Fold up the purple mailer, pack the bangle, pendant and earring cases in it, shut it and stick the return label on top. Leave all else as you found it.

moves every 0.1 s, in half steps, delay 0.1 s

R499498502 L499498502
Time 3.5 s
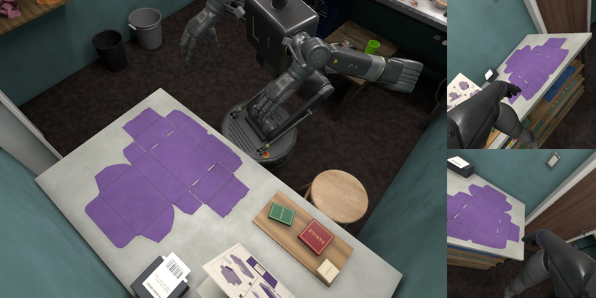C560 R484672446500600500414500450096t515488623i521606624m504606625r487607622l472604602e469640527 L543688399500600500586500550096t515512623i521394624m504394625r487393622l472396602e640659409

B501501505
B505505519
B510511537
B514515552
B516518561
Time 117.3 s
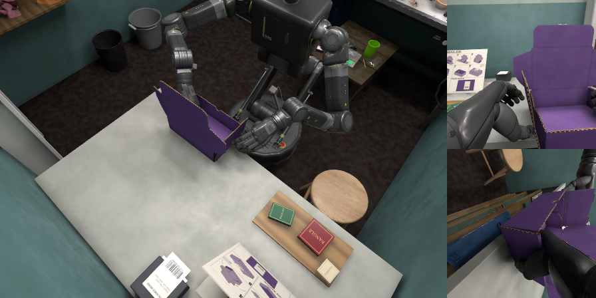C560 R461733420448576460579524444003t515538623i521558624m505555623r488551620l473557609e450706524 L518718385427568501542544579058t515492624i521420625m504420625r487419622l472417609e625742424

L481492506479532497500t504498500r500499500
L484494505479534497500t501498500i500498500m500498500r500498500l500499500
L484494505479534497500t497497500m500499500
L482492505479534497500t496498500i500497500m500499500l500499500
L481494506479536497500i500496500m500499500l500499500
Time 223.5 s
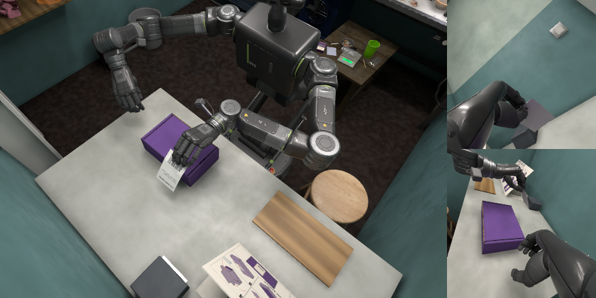C560 R428703414522598497519492402041t515519624i522575625m504575626r488576622l473577609e427694505 L467689354445556438536583542000t515458623i520447625m505448625r488453620l472450609e571686357

L474496616e408498533
L476498611496498503500e410500538
L481502602e415502541
L490522573e442512532
L503542544
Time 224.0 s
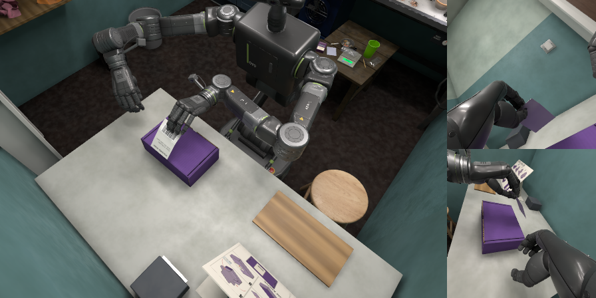C560 R428703414522598497519492402041t515519624i522575625m504575626r488576622l473577609e427694505 L461689381445553436535585541000t515458623i520447625m505449625r488453620l472450609e551687365

L513552524
L516554517
L518552518
R503498499m500499500 L518550518e496526504
R512498488501496503500 L519546520e496522504
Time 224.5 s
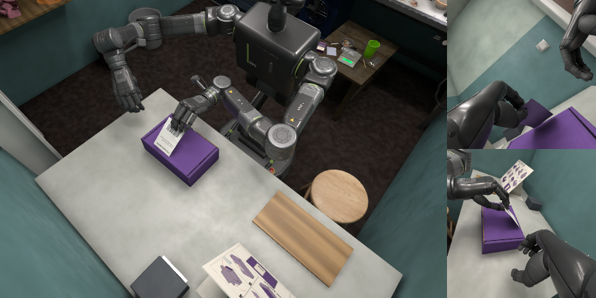C560 R428704414522598497519492402041t515519624i522575625m504575626r488576622l473577609e427694505 L463702387445553436535585541000t515458623i520447625m505449625r488453620l472450609e549695367

R523498471501492507500t500501500r500498500l500498500 L520544519e495524506
R540498446500488509500t500506499i499497499m500499499 L517536515e496522504
R549500433499486511500t500502500i499498500m500499500l500499500 L514526512
R541500449500490509500t500504500i500498500m500498500 L508512506
Rt500498500i500500501m500499500
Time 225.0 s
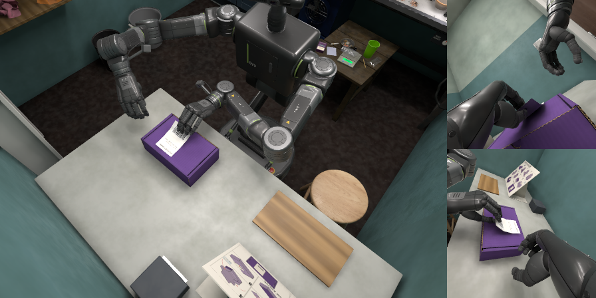C560 R435704404516599499528494404036t515522624i521573625m504573625r488574622l473576609e428693494 L467712390445553436535585541000t515458623i520447625m505449625r488453620l472450609e548699368

R504496500
Rt500498500m500501500 L503498504
hold
R516500481501494503500t500502500i500497499m500499500r500499500l500499500
R539506448500486509500t501507499i500495499m500498500 L503498499
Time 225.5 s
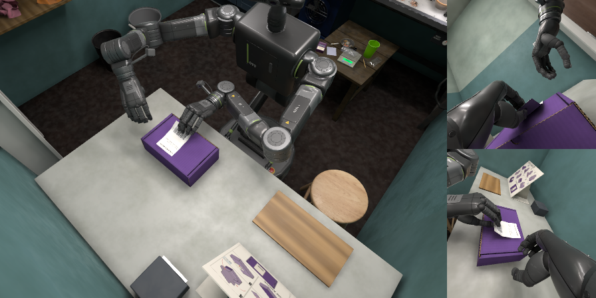C560 R436704403515599499529494404037t515521624i521573626m504573625r488574622l473576609e429693493 L467712391445553436535585541000t515458623i520447625m505449625r488453620l472450609e548699368

R560510420500480513500t500501500i500498500m500499500r500497500l500497500
R569512409499476515500t500505500i500496500m500499500r500498500e531486410
R569510409499476515500t500499501i500499500m500498500r500498500l500499500e536480409 Lt501488496m500507496
R568510413499478515500t500503500i500498500r500498500l500498500
R554522431498482513500t500499500i500501500m500498500
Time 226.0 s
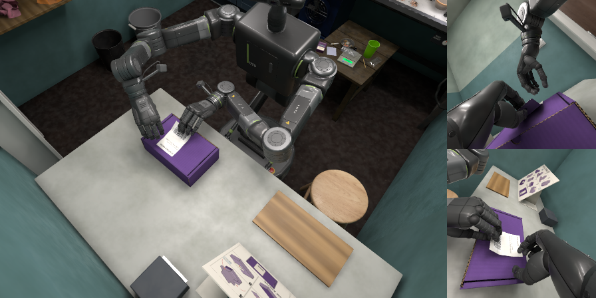C560 R449707383505600501546499411029t515525624i521568625m504570625r488571622l473573609e437689472 L467712390445553436535585541000t515459623i520448625m505449625r488453620l472450609e548699368

R534538459498488508500
R514548485
R505542498
R503524504
R501514503
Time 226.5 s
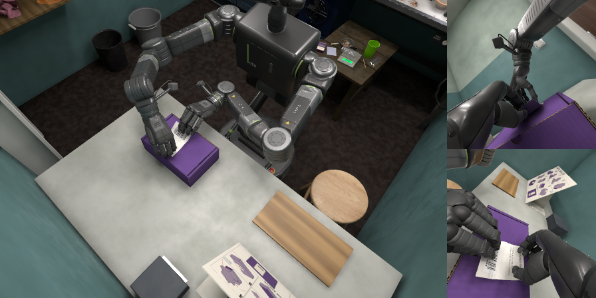C560 R455715375500600500552500414029t515524624i521569625m504569625r488569622l473572609e439693467 L467712391445553436535585541000t515459624i520448624m505449625r488453620l472450609e548699368

hold
hold
Rm500501501
Rt500503500 Lt500490496i500507497m500505497
Rt500507499i500497500m500499500 Lt500496499i500502499m500502499
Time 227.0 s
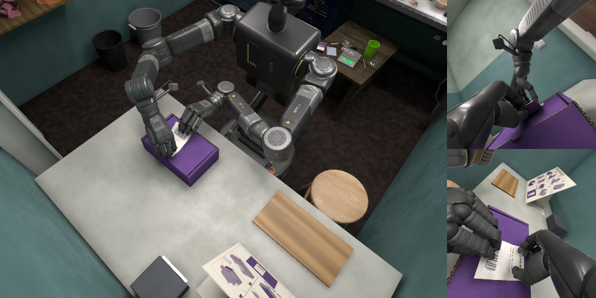C560 R455715375500600499552500414029t515524624i521568625m504568625r488569622l473572609e439693467 L467712391445553436535585541000t515459624i520449624m505449625r488453620l472450609e548699368

Rt500511498i500496499m500498500 Lt500501500i500499500m500499500r500499500
Rt500510498 Lt500501500i500499500m500499500r500498500l500498500
Rt500504499i500497500 Lt500502500i500498500m500498500r500497500l500497500
Rt500498501i500499501m500501501 Lt500503500i500497500m500497500r500497500l500496500
Rt500491502i500503501m500504501 Lt499507500i500494500m500493500r500492500l500494500
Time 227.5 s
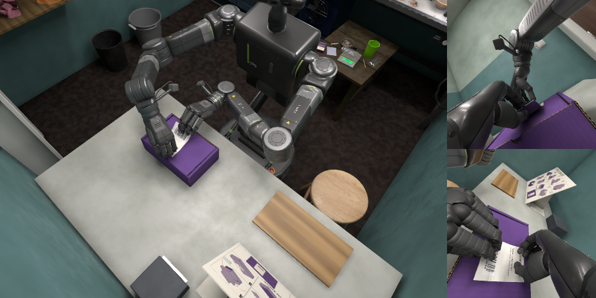C560 R456715375500600499552499414018t515533622i521566625m504566624r488569622l473572609e439693467 L467712390445553436535584541000t516461624i520446624m505447625r488451620l472448609e548699368

Ri501504501m500504501 Lt499510500i500493501m500491500r500488501l500491500
Rm500504501 Lt499509500i501494501m499493500
Rt499493501i501504501 Lt499507500i501496501r500493501l500492500
Rt499493501m500503501
Rt499492501i500504501
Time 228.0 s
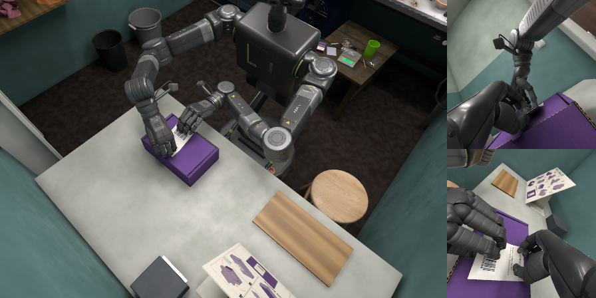C560 R455715375500600499552499414024t516528624i521568625m504568625r488569622l473572609e439693467 L467712390445553436535585541019t515472624i520438625m504437625r488438621l472438609e548699368

Rm499503502 Li500499500
Rt499493501i500504501 Lt499500500
Ri500505501 Lt499499500
Rt499495501m500504502
Lt500498500
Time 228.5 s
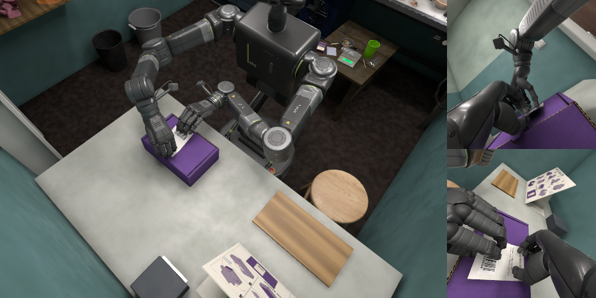C560 R455715375500600499552499414030t515524624i521569625m504569625r488569622l473572609e439693467 L467712391445553436535585541021t515473624i521437625m504437625r488437621l472434609e548699368

Lt500498500
Rt499496501 L506496505t500499500i500499500m500499500r500499500l500499500
L514494516
Rt499497501 L528492529500502500500t499501500i500498500m500498500r500498500l500498500e500522504
R500514504i500502500 L541488538e504536506
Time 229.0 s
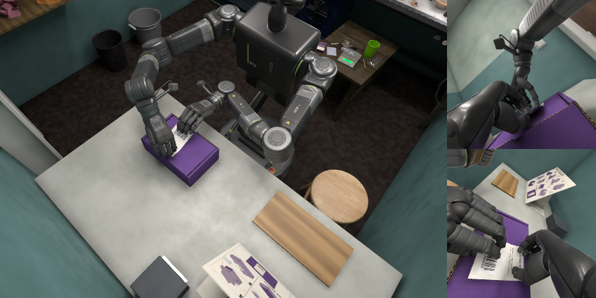C560 R455715375500600499552499414032t516522625i521570626m504569625r488569622l473572609e439693467 L468712391445553436534585541020t515471624i521436625m504436625r488436621l472434609e548699368

Rt496500500 L555484520502510496500t500503500i500497500m500496500r500496500l500496500e534526486
L563478477506520492500e587498450
Rt496500500i500499500 L570474443510530489500t500504500i500495500m500495500r500495500l500495500e644472426
Ri500497500m500502501 L575472430511534487500t500503500e681458431
L571472428512534486500t500504500i500495500m500496500r500496500l500496500e701448450
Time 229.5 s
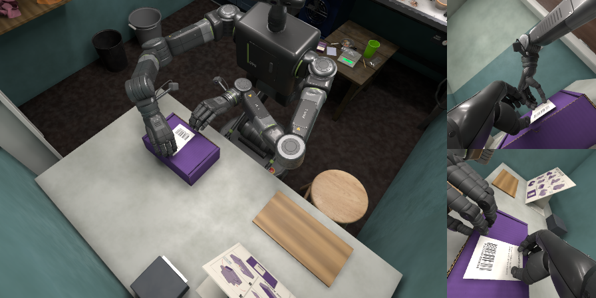C560 R456715375500600499552500414033t517522625i521572626m504570625r488569622l473572609e439693467 L482707390439559447545581538029t515475624i521431625m504431625r488430621l472428609e572699357

Rt495501499i500497500 L567474428511534483500t500504500i500496500m500496500r500496500l500496500e708444476
Rt495502499 L561476427511532483500t500505500i500496500m500496500r500496500l500496500e701444499
Rt496503499i500497499 L555476425509530482500t500506500i500495500m500495500r500495500l500495500
L545478426509528482500
L540478428509526482500t500506500i500494500m500494500r500494500l501496500
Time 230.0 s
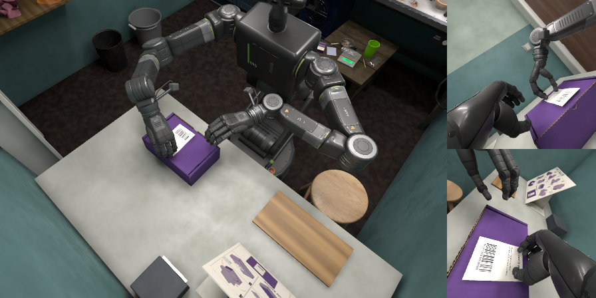C560 R456715375500600499552499414032t513523625i521570626m504569625r488569622l473572609e439693467 L496703375437571467564571531041t515481624i521425625m504425625r488425621l472423609e610689356

Rt499503499 L535480430507526481500t500504500i500496500m500496500r500496500l500496500
Ri500501500 L534480432506524483500t500507500i500493500m500493500r500493500l501495501
L531482437507522486500t500503500i500497500m500497500r500497500l500497500e542466523
Rt500503500 L528482443507520486500t501507500i500493500m500493500r500493500l500493500
Ri500501501 L524482447504518487500
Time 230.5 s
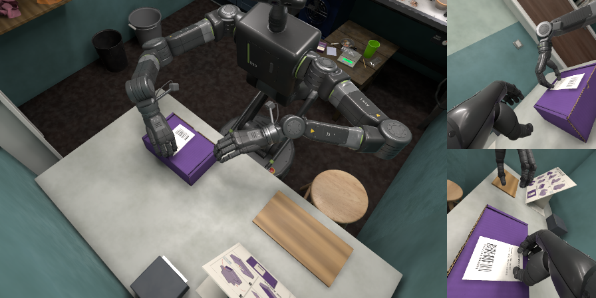C560 R456715375500600499552500414030t513524624i521568625m504569625r488569622l473572609e439693467 L506699358443581484579559520057t514489624i521417625m504417625r488417621l473415609e630681364

Rt501503500m500502502 L517488466503514490500
L507494486t500502500
hold
Rt502502500i500502500
hold
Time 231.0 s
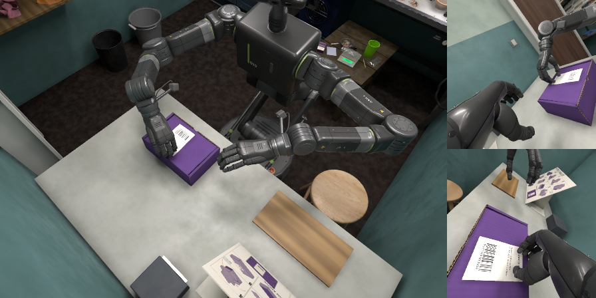C560 R456715375500600499552499415028t514525624i521568625m504569625r488569622l473572609e439693467 L510697351448585492584553514068t515495624i521412625m504412625r488412621l473411609e632678365

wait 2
L498500504
Rt503501501i500501501
L498500504
hold
Rt503500500
hold
R500506504t504499500
R503482508i500502500
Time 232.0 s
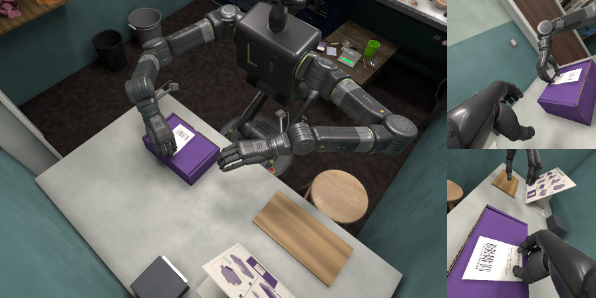C560 R456715375500600499552499415028t515526625i521569626m504569626r488569622l473572609e439693467 L510697351448585492584553514068t515495624i521412625m504412625r488412621l473411609e632678365

R511466519502502501500
R527466536t498499499i500500499m500501500
R537486547500502500500t498499500m500499499
R535510542500502500500t498500500i500499500m500498499e484510532
R522524527t499500500
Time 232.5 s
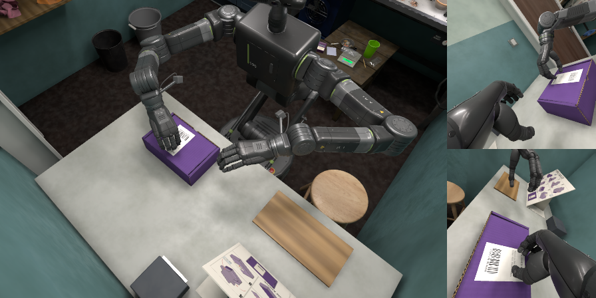C560 R461711382499600500551500414030t516524624i521570625m504570626r488569622l473572609e436693472 L510697351448585492584553514068t515495624i521412625m504412625r488412621l473411609e632678365

R509532513 L497500501
R502530505
R499518502
hold
hold
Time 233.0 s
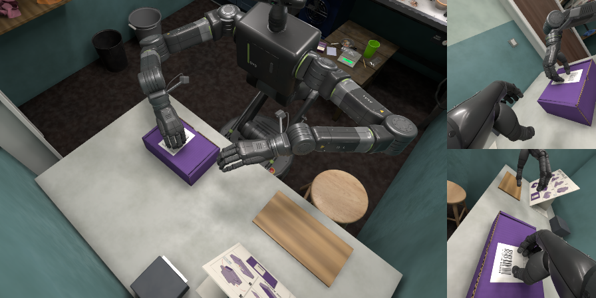C560 R463715384499600499550499414029t515525624i521568625m504568625r488569622l473572609e436695474 L509697351448585492584553514068t515495624i521412625m504412625r488412621l473411609e632678365

R500502504
R501480507
R508464515m500501500
R522464531
R532486543
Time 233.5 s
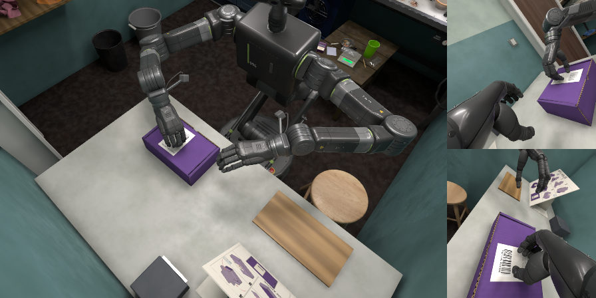C560 R463713384500600500550500414029t515525624i521569626m504569625r488569622l473572609e435694474 L509698350448585492584553514068t515495624i521412625m504412625r488412621l473411609e632678365

R529510537
R515524523
R506532510
R500528504
R501518503
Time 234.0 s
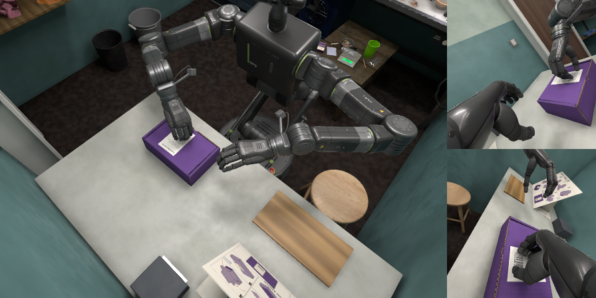C560 R469715391499600500550500414030t515525624i521569626m504569625r488569622l473572609e434697479 L509697351448585492584553514068t515495624i521412625m504412625r488412621l473411609e632678365

hold
hold
hold
R495468506503502499500i500501500r500501500
R488434514501504498500t500497500i500504500m500504501r500504500l500503500e495460502
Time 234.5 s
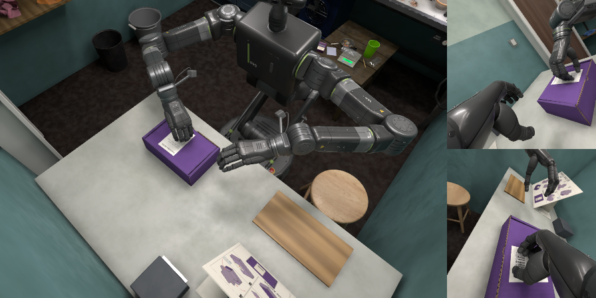C560 R469716391500600500550500414029t515525624i521569625m504569625r488569622l473572609e434696479 L509697351448585492584553514068t515495624i521412625m504412625r488412621l473411609e632678365

R471420532496510496500t500496500i500505500l500504500
R455446554492516494500t500497500i500503500m500502500
R443466566489520490500t500495500i500504500m500504500r500505500l499505500
R440478566489520490500t500498500i500502500m500502500r500502500l499502500
R439484564492520489500t500493500i500506500m500507500r500507500l500506500
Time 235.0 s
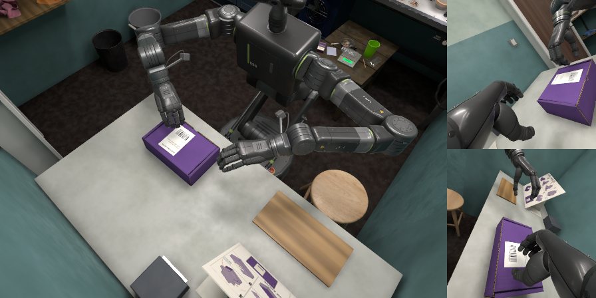C560 R459703401505600494540493408040t515520624i521575625m504574626r488575622l473577609e429693493 L509697351448585492584553514068t515495624i521412625m504412625r488412621l473411609e632678365

R441488565492520489500t500498500i500502500m500502500r500501500l500502500
R441486565491520491500t500493500i500506500m500506500r500506500l500506500
R443486566491520491500t500498500i500502500m500502500r500501500l500501500
R443486566491520491500t500493500i500507500m500507500r500507500l500506500e501502588
R441488565490520488500t500498500i500501500m500502500r500502500l500501500e506500588
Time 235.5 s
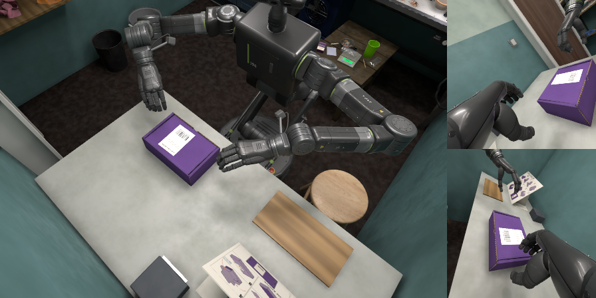C560 R445699415511598485523483404052t515513624i521580625m504580626r488581622l472583610e427695514 L509697351448585492584553514068t515495624i521412625m504412625r488412621l473411609e632678365

R441488565490520488500t500494500i500506500m500506500r500507500l500506499
R445488562491520491500t500492500i500508500m500508500r500508500l501504499
R465490543494514495500i500507500
hold
Rl500501500
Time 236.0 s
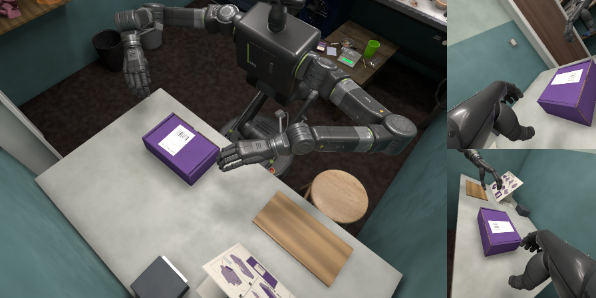C560 R433697428515596476507475403071t514504624i521590626m504590626r488591622l473590609e429695530 L509697351448585491584553514068t515495624i521412625m504412625r488412621l473411609e632678365

hold
R500498500l499502500
Rl499502499
hold
hold
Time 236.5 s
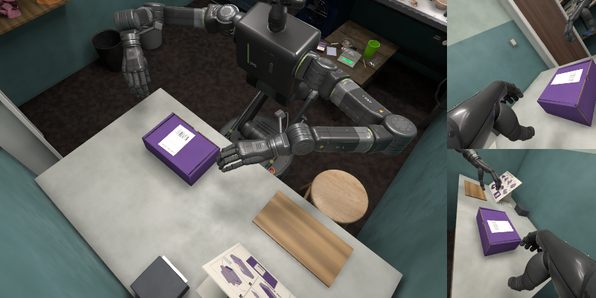C560 R433697428515596476507475403073t515503624i521590625m504591626r488591622l473590609e429695529 L509697351448585492584553514068t515495624i521412625m504412625r488412621l473411609e632678365

hold
hold
hold
hold
hold
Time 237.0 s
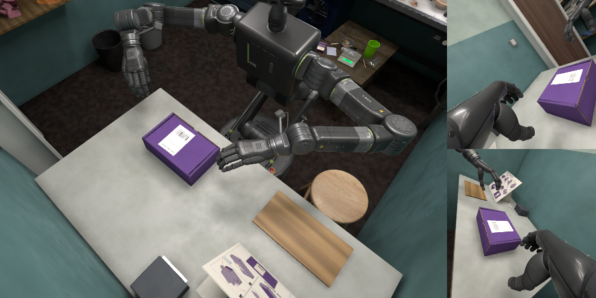C560 R433697428515596476507475403073t515503624i521590625m504591626r488591622l473589609e429695529 L509697351448585492584553514068t515495624i521412625m504412625r488412621l473411609e632678365

hold
hold
hold
hold
hold
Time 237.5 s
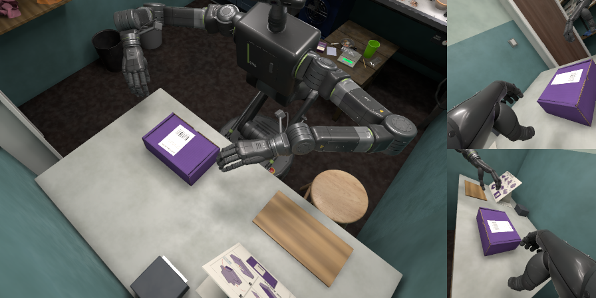C560 R433697428515596476507475403073t515503624i521590625m504591626r488591622l473589609e429695529 L509697351448585492584553514068t515495624i521412625m504412625r488412621l473411609e632678365

done
